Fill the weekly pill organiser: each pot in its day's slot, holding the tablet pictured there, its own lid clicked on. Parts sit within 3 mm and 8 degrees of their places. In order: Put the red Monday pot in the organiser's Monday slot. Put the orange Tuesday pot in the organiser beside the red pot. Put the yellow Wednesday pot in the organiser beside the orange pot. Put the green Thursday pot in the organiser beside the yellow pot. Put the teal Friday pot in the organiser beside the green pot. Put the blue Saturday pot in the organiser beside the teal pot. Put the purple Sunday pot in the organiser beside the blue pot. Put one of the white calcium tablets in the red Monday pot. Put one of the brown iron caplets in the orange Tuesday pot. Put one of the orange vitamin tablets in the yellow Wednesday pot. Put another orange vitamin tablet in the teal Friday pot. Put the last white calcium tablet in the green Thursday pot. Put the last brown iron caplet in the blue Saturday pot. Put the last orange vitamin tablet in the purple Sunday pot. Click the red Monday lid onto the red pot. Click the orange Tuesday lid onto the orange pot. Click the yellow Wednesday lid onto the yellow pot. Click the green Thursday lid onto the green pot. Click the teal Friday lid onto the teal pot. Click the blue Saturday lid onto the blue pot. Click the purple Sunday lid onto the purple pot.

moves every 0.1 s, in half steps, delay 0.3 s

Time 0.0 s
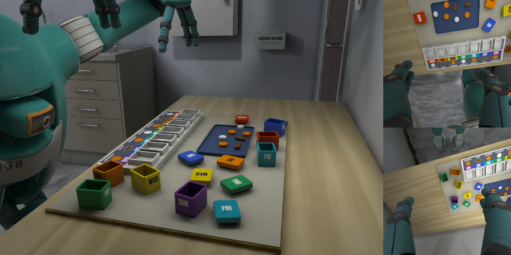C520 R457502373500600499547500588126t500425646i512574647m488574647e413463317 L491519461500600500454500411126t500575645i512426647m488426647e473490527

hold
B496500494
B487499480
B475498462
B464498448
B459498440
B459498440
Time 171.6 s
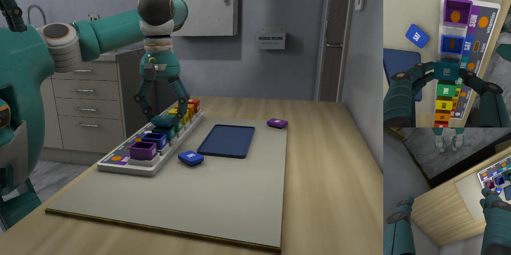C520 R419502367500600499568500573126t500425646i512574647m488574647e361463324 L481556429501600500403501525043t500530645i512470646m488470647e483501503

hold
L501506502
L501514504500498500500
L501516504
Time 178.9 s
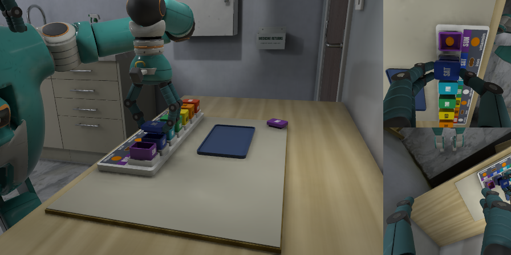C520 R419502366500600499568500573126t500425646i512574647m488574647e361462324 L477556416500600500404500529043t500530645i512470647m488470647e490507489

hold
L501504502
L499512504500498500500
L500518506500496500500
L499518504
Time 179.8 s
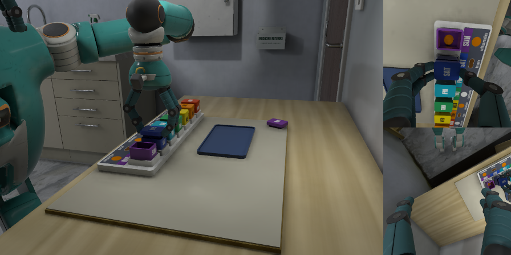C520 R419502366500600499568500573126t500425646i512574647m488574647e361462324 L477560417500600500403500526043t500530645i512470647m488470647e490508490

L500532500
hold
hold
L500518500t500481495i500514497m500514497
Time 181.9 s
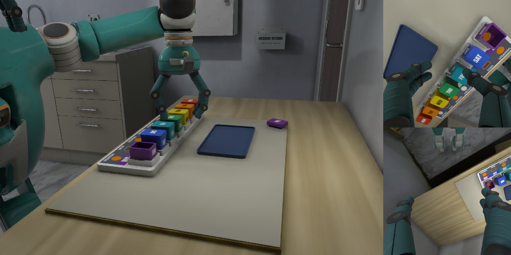C520 R419502366500600499568500573126t500425646i512574647m488574647e361462324 L494553427499600500405499470059t500539646i512463646m488462646e485503500

L571500541502430499500
L571502541500430500500
L572500543500430500500
L574500542502430499500
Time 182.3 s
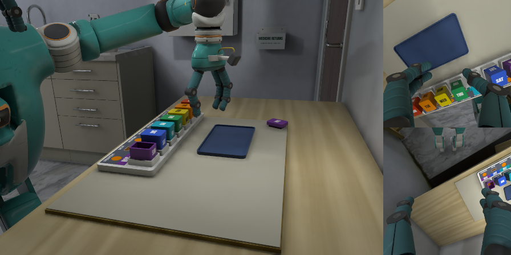C520 R419502366500600499568500573126t500425646i512574647m488574647e361462324 L510553436500600500433500426059t500539646i512463646m488462646e482501504

L573502540502432499500
L573502540500432500500e507502488
L571500541500430500500
L573498540499430498500
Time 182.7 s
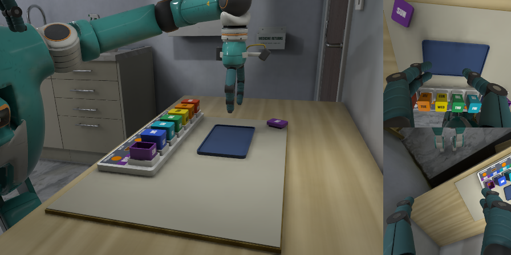C520 R419502367500600499568500573126t500425646i512574647m488574647e361462324 L526553445499600500480500402059t500539646i512463646m488462646e482502505

L573504540502430499500
L570510539502432499500
L565530536502438499500
L555550531500446500500
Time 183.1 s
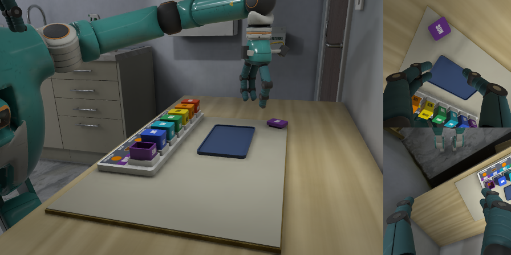C520 R419502366500600499568500573126t500425646i512574647m488574647e361462324 L542553454500600499531500405059t500539646i512463646m488462646e484503501

L533556519500468500500
L512548507501488498500
L502528499
hold
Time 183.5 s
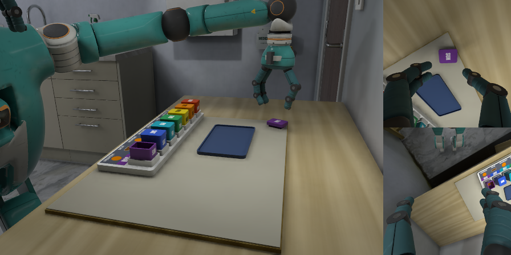C520 R419502366500600499568500573126t500425646i512574647m488574647e361462324 L555560462499600500571500429059t500539646i512463646m488462646e489508493

L500500500
hold
hold
hold
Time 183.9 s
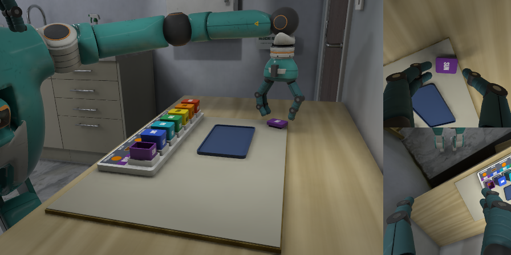C520 R419502366500600499568500573126t500425646i512574647m488574647e361462324 L557566463500600500574500433059t500539646i512463646m488462646e489511493

L498514501500502500500
L499528502
L501532502
L500526500
hold
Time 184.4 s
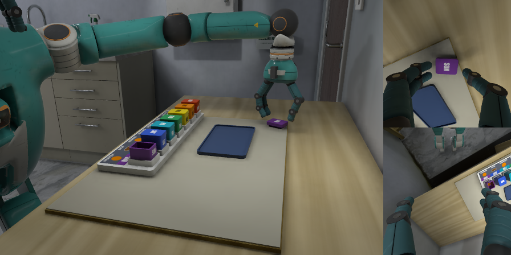C520 R419502366500600499568500573126t500425646i512574647m488574647e361462324 L557568463500600500574500432059t500539646i512463646m488462646e489511493

L500504500
hold
hold
Lt500496500i500504501m500504501
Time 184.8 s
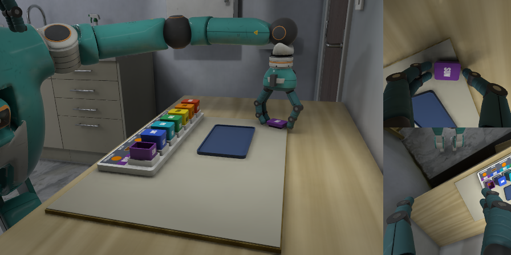C520 R419502366500600499568500573126t500425646i512574647m488574647e361463324 L557572463500600500574500432059t500539646i512463646m488462646e489512494

Lt500495500i500505501
Lt500495500m500505500
Lt500495500i500505500m500505500
Lt500495500i500505500m500506500
Lt500495500i500506500m500505500
Lt500499500i500501500m500501500
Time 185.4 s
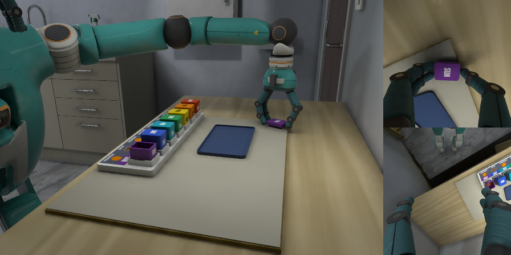C520 R419502366500600499568500573126t500425646i512574647m488574647e361463324 L557572463500600500574500432050t500534646i512467647m488467647e489512494

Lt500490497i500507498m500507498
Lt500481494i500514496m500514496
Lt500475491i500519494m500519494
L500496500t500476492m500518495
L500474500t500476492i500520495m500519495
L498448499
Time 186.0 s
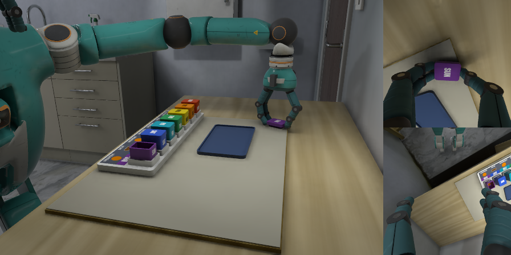C520 R419502366500600499568500573126t500425646i512574647m488574647e361463324 L557572463500600500574500432044t500531645i512470647m488470647e489512494

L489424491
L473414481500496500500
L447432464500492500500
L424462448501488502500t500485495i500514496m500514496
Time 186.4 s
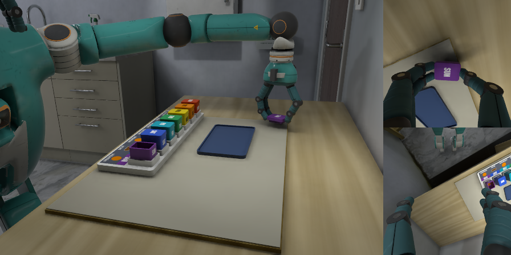C520 R419502366500600499568500573126t500425646i512574647m488574647e361463324 L557567463500600500574500432043t500530645i512470646m488470646e489511494

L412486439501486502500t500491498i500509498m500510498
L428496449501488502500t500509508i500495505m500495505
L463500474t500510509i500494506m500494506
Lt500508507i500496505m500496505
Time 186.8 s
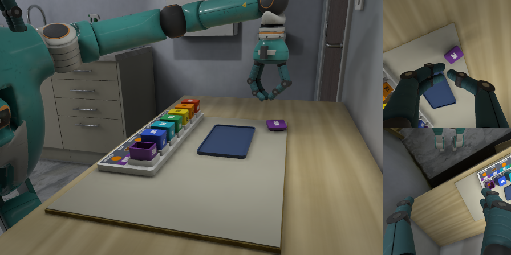C520 R419502366500600499568500573126t500425646i512574647m488574647e361463324 L546553456501600500577500436001t500507637i512490642m488489642e486505498

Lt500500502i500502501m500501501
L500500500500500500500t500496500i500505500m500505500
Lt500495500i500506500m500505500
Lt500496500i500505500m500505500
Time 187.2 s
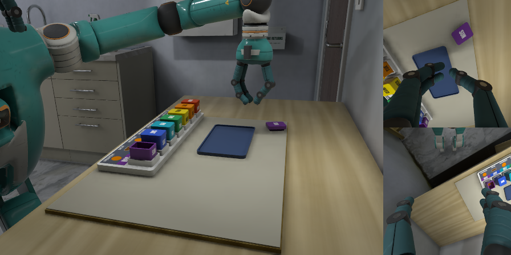C520 R419502366500600499568500573126t500425646i512574647m488574647e361463324 L537552449500600501580500441009t500513645i512487647m488486646e485503501

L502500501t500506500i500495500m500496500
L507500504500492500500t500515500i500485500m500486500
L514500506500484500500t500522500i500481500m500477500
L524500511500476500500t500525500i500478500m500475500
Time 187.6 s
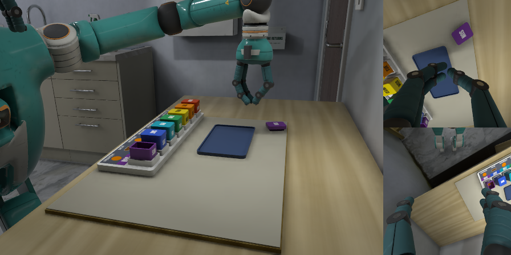C520 R419502366500600499568500573126t500425646i512574647m488574647e361463324 L537552449500600501580500441000t500508645i512493647m488491647e485503501

L529502514500470500500i500481500
L532502515500466500500
L532500515500464500500
L532500515500466500500
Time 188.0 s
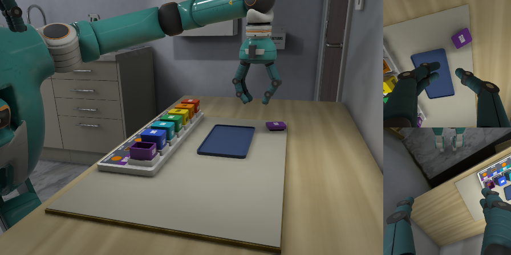C520 R419502366500600499568500573126t500425646i512574647m488574647e361463324 L540552450500600501586500449037t500528646i512476647m488473647e485504500

L532500515498466501500
L532504515500466500500i500499500
L532512515500468500500
L529536512500472500500
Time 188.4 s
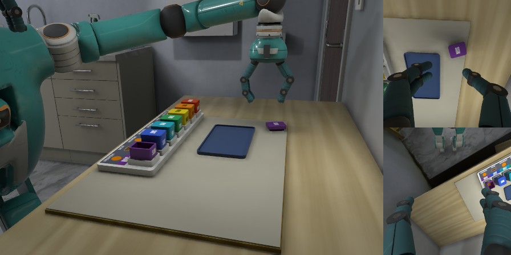C520 R419502366500600499568500573126t500425646i512574647m488574647e361463324 L547552454500600500596500473059t500539645i512463647m488463647e487505496

L524558509500476500500
L514560506502486499500
L504548501
L500526500
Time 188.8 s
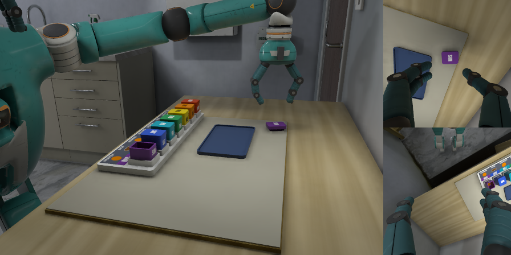C520 R419502366500600499568500573126t500425646i512574647m488574647e361462324 L553556457500600500600500496059t500539645i512463647m488463647e489508492

hold
L500500500
hold
hold
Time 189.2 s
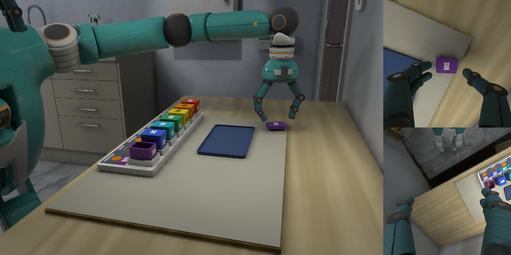C520 R419502366500600499568500573126t500425646i512574647m488574647e361463324 L555566458500600500600500503059t500539645i512463647m488463647e490511492

hold
hold
L498500501
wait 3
L500514500
L500528500
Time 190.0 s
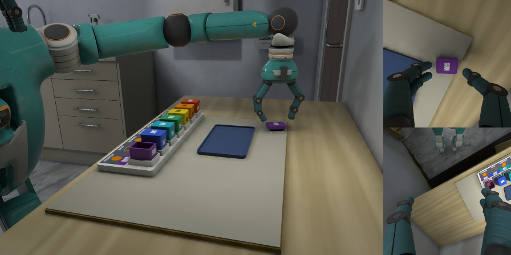C520 R419502366500600499568500573126t500425646i512574647m488574647e361463324 L555566458500600500600500502059t500539645i512463647m488463647e489511492

L500532500
L500524500
L500514500
hold
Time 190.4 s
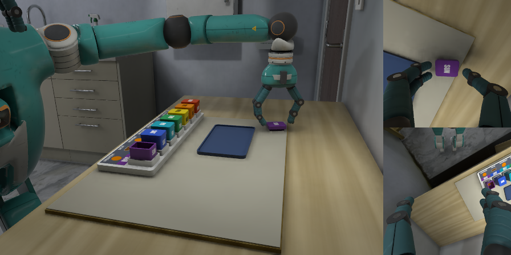C520 R419502366500600499568500573126t500425646i512574647m488574647e361463324 L555570458500600500600500502059t500539645i512463647m488463647e489512493

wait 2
Lt500495500i500505500m500505500
hold
Lt500495500i500505500m500505500
Lt500495500i500505500m500505500
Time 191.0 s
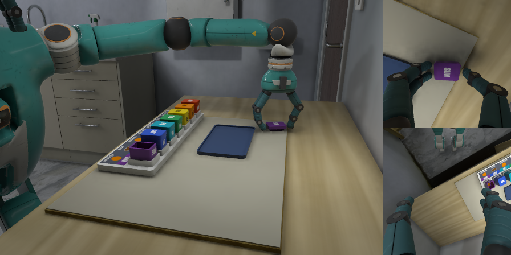C520 R419502366500600499568500573126t500425646i512574647m488574647e361463324 L555572458500600500600500502059t500539645i512463647m488463647e489513493

Lt500495500i500505500m500505500
Lt500495500i500505500m500505500
Lt500496499i500503499m500503499
Lt500487497i500510498m500509498
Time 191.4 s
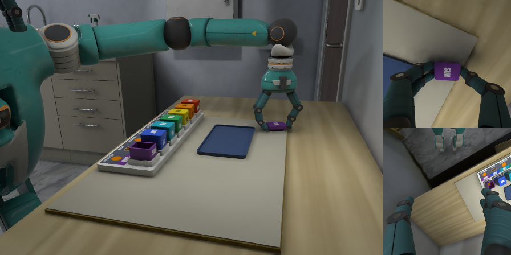C520 R419502366500600499568500573126t500425646i512574647m488574647e361463324 L555572458500600500600500502047t500533645i512468647m488468647e489513493

Lt500478493i500517495m500516496
Lt500476492i500519495m500518495
L500486500t500475492i500520495m500520495
L500462500t500476492
L493436496
L483418491
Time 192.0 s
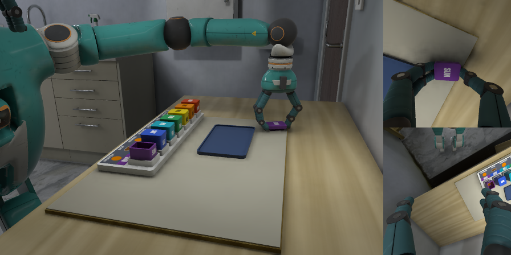C520 R419502366500600499568500573126t500425646i512574647m488574647e361463324 L555572458500600500600500502043t500530645i512470647m488470646e489513493

L463422476500504500500
L437448459500508500500
L419474447500508500500
L414490443500508500500
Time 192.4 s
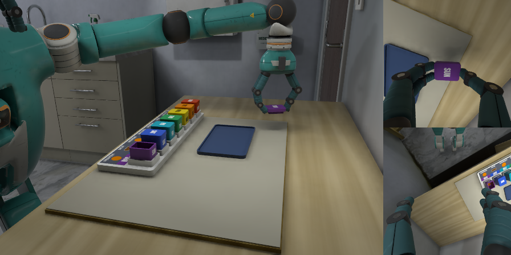C520 R419502366500600499568500573126t500425646i512574647m488574647e361463324 L552558456500600500600500502043t500530645i512470647m488470646e489509493

L413498441499510502500
L411500441499510502500
L411500441501510502500e498492501
L411502441501510502500e502494493
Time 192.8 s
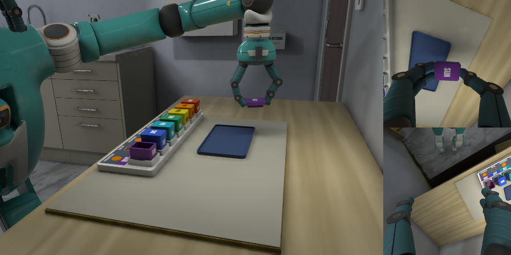C520 R419502366500600499568500573126t500425646i512574647m488574647e361463324 L535553445501600500600499496043t500530645i512470647m488470646e486505499

L412500439499510502500
L412500439500510500500
L413500441500510500500
L413500441501510502500
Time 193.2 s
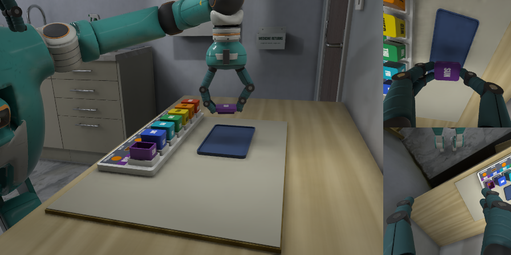C520 R419502366500600499568500573126t500425646i512574647m488574647e361462324 L516553432500600500599500488043t500530645i512470647m488470646e485503499

L413500441501510502500
L411500441500510500500
L411502441498510501500e519508438
L413506441498510501500
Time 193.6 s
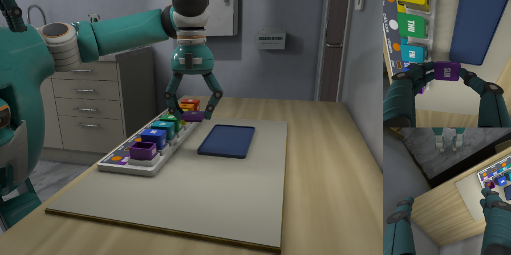C520 R419502366500600499568500573126t500425646i512574647m488574647e361462324 L497553419500600500598500481043t500530645i512470647m488470646e488505493

L426512449501508502500
L450518465501506502500
L473518481
L488510493
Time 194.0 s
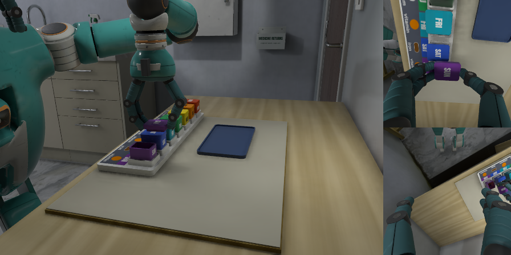C520 R419502366500600499568500573126t500425646i512574647m488574647e362463324 L478554407501600500597499474043t500530645i512470647m488470646e492508480

hold
hold
hold
L502508501
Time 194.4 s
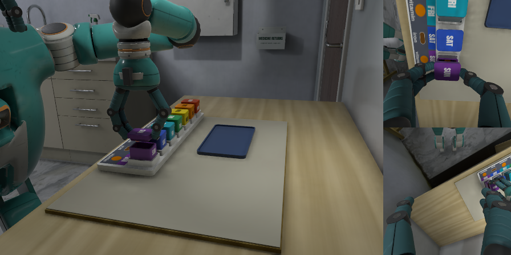C520 R419502367500600499568500573126t500425646i512574647m488574647e361463324 L473556403500600500596500472043t500530645i512470647m488470646e494510473

L502516501500498500500
L501518502
L500516500500498500500
L500520500
L500524500
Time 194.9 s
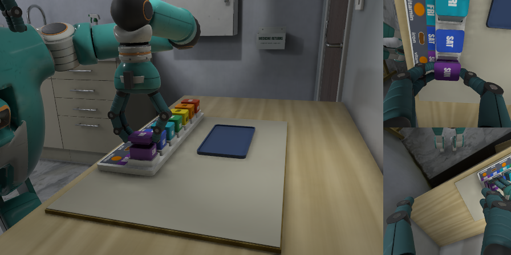C520 R419502366500600499568500573126t500425646i512574647m488574647e361463324 L473559403500600500596500473043t500530645i512470647m488470646e494511473

L500524500
L500530500
hold
hold
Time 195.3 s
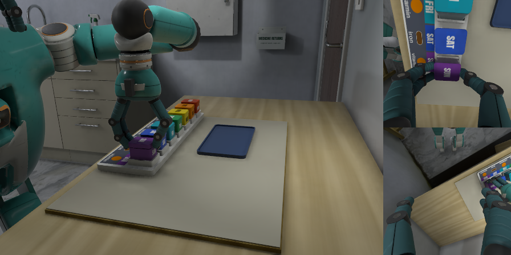C520 R419502367500600499568500573126t500425646i512574647m488574647e361463324 L473562403500600499596500474043t500530645i512470647m488470646e494513474

L502526501
hold
L501524502t500482495i500514497m500514497
L500516500t500494499i500505499m500505499
L502508499t500501500i500499500m500499500
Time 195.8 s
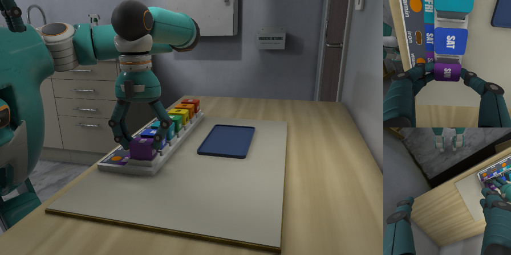C520 R418502367500600499568500573126t500425646i512574647m488574647e362463324 L473562403500600499596500474043t500530645i512471646m488471646e494513474

L502504499t500502500i500498500m500498500
L501502502t500503500i500497500m500497500
L501498502t500504500i500496500m500496500
L500496500t500513501i500488501m500488501
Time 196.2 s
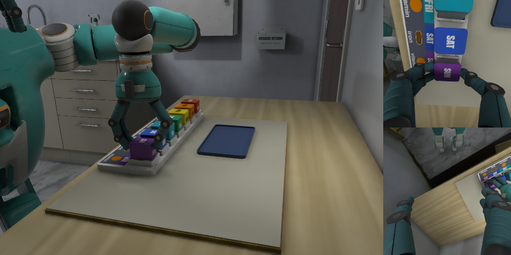C520 R419502366500600499568500573126t500425646i512574647m488574647e361463324 L473562403500600500596500474046t500532645i512469646m488469646e494513474

L500488500t500515501i500485501m500485501
L500480500
L500468500
L500456500
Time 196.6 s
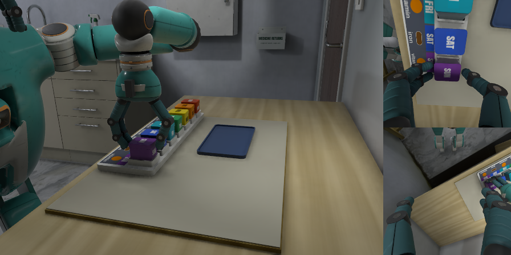C520 R419502366500600499568500573126t500425646i512574647m488574647e361463324 L473562403500600500596500474061t500540645i512462647m488462646e494513474

L500440500
L498426501m500499500
L498424501e496456493
Re498498501 L500432500e493450496
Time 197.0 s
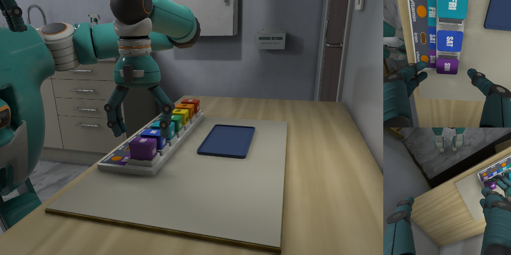C520 R419502366500600499568500573126t500425646i512574647m488574647e361463324 L473554403500600500597500474079t500549646i512453647m488453647e494510473

L501446502e493462498
L499462502e493470498
L500478500
hold
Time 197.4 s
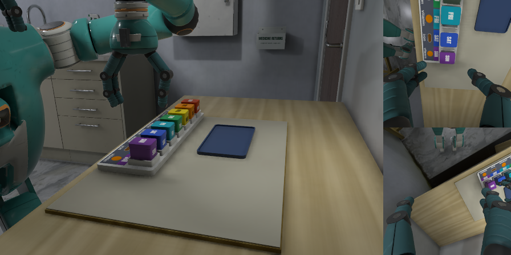C520 R419502366500600499568500573126t500425646i512574647m488574647e361462324 L473538403500600500597500474079t500549646i512453647m488452647e492502472

hold
hold
hold
hold
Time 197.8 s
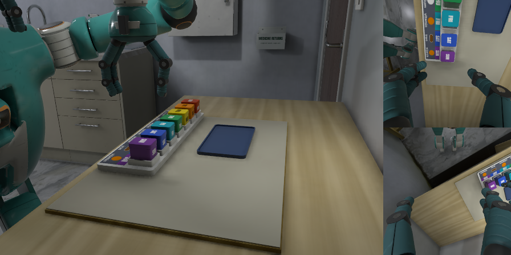C520 R419502366500600499568500573126t500425646i512574647m488574647e361462324 L473534403500600500597500474079t500549646i512453647m488452647e492498472

hold
hold
hold
hold
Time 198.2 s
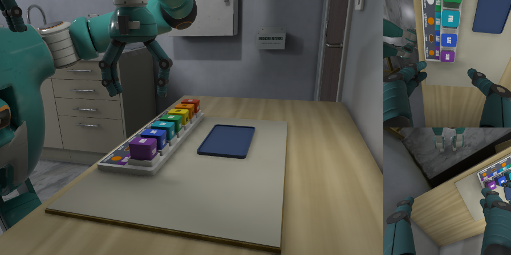C520 R419502366500600499568500573126t500425646i512574647m488574647e361462324 L473535403500600500597500474079t500549646i512453647m488452647e492498472

hold
hold
hold
hold
